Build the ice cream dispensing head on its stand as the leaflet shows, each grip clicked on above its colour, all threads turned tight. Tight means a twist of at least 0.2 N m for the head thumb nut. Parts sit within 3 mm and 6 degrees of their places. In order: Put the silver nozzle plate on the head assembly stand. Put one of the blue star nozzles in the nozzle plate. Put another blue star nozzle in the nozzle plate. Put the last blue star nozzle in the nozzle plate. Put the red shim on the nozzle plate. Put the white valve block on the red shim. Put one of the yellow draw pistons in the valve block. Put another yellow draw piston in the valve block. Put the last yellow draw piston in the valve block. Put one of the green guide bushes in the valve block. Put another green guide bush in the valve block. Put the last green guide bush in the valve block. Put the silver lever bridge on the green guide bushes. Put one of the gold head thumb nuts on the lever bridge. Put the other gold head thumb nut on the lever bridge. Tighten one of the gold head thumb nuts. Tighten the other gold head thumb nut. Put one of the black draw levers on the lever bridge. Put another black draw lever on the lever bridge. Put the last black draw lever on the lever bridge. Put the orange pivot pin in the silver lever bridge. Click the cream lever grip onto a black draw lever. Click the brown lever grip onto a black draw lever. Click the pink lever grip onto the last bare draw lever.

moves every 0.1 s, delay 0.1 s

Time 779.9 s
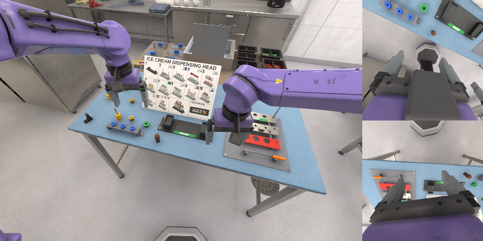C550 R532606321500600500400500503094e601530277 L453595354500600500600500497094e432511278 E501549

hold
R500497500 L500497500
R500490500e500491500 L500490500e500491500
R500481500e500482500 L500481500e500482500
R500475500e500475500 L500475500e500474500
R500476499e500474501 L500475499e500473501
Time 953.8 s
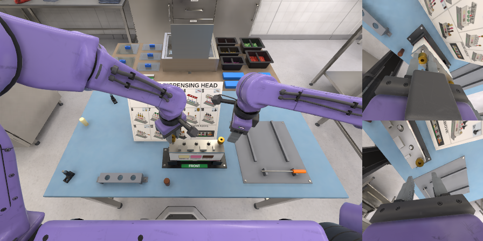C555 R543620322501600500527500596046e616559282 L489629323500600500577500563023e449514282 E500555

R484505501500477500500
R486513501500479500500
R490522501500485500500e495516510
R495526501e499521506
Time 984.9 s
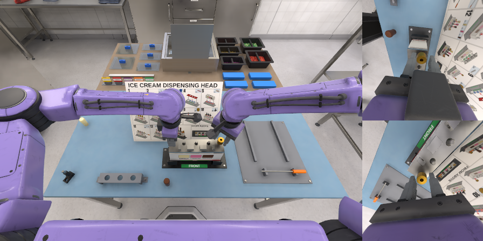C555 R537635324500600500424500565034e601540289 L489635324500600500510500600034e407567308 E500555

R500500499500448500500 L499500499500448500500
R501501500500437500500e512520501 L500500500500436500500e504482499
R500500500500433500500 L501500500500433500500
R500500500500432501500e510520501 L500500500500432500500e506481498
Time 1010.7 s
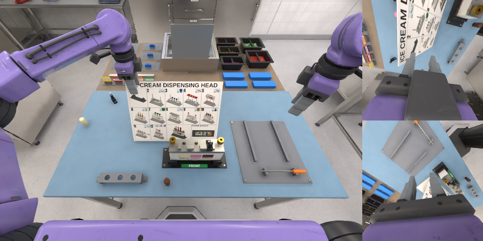C555 R584589327500600500443500418036e626554257 L452603364501600500499500400038e397555301 E500555

hold
L499499500500501500500
hold
hold
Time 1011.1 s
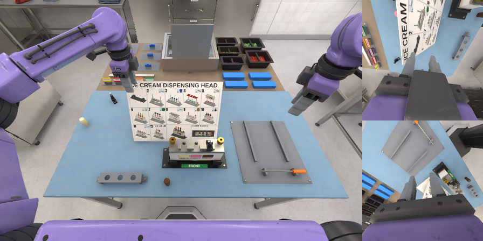C555 R584589327500600500443500418036e626554257 L449602366500600500492500400038e397556301 E500555

hold
B500500503
B500500511
L500500500 B500500524
L498500500 B500500538
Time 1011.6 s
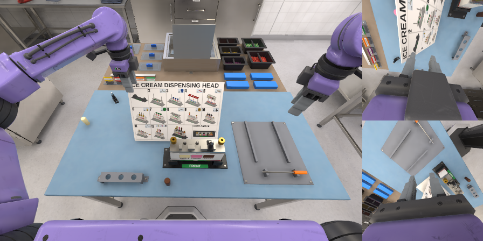C555 R584589327500600500443500418036e626554256 L449602366500600499492499400038e397556302 E500555

R497499501 B500500550
B500500559
B500500567
R499500500 L499500499 B500500574
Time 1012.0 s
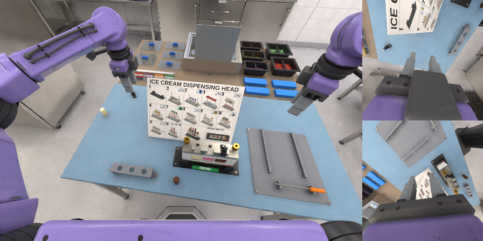C555 R584589327500600500443500418036e627554254 L449602366500600499492499400038e399556303 E500555

B500500579
R499500500 B499500581
B499500581
B499500580
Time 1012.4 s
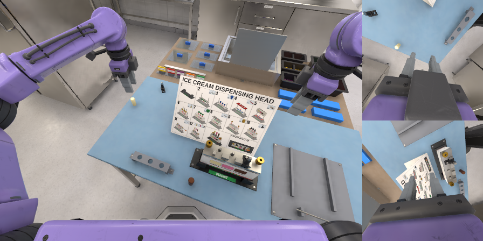C555 R584589327500600500443500418036e627554254 L449602366500600499492499400038e399556303 E500555

B500500576
B500500569
B500500561
B499500551
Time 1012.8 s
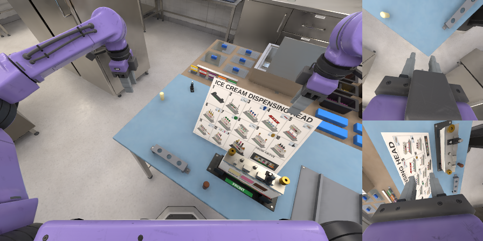C555 R584589327500600500443500418036e627554255 L449602366500600499492499400038e399556303 E500555

R501500499 B499500540
R502500498500500500500 B500500527
L502499500 B500500515
R503500499 L503500501 B504500504
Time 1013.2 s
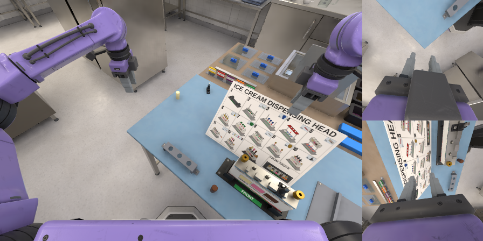C555 R584589327500600500443500418036e627554257 L449602366500600500492500400038e398556301 E500555

B515500499
B531500498
B546500498
B556500497
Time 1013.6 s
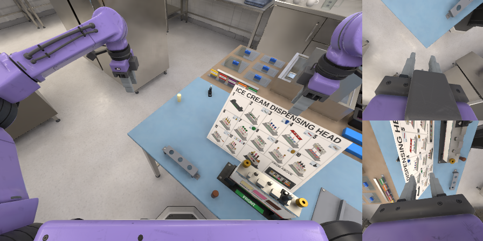C555 R584589328500600501443501418036e626554257 L449602367500600500492500400038e397556301 E500555

B561500497
L500501502500500500500 B560500497
B555500498
B546500499
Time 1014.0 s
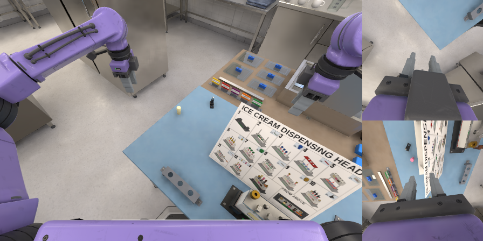C555 R584590327500600499443500418036e626554253 L449603365500600499492499400038e397556297 E500555

B533500499
B517500499
B504500497
R500498494 B499500492
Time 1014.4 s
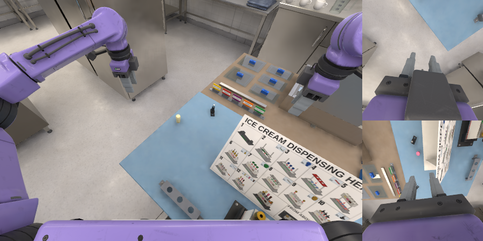C555 R584590326500600499443499418036e626554255 L449603365500600499492499400038e397556298 E500555

B499500484
B500500474
L501502504 B500500464
R501501503 B500500455
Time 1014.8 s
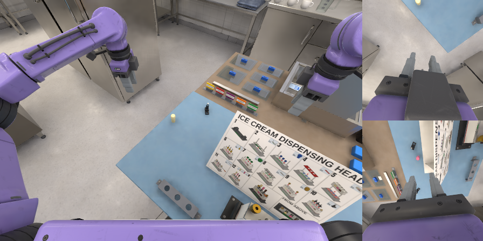C555 R584589327500600500443500418036e626554259 L449602366500600500492500400038e396556300 E500555

R502500499 B500500447
L502498497 B500500440
R502499497500501500500 B500500434
L501500500 B500500428
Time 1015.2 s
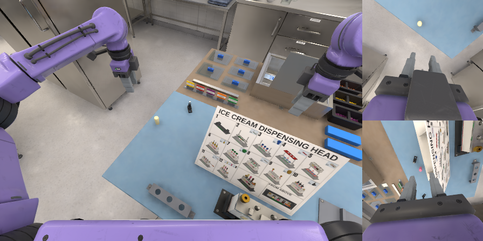C555 R584589327500600500443500418036e626554260 L450602366500600500492500400038e395556299 E500555

B500500423
R500500500 L501500501 B501500419
B501500416
B500500414
